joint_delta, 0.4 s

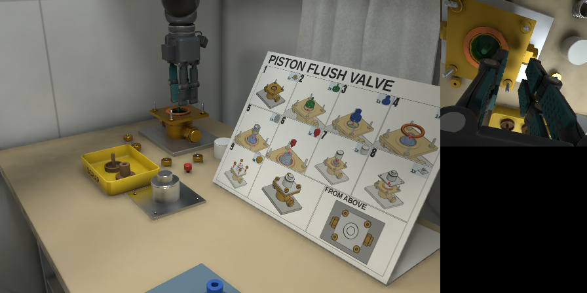R joints 119 -12 34 66 -28 -58 42, 850 188 132, 0 0 -100, 1 -100 0, 26. Torso joints 597. Camera 333 -757 437, 51 77 -38, 83 -55 0

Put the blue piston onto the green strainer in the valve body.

R563577485660475569504503
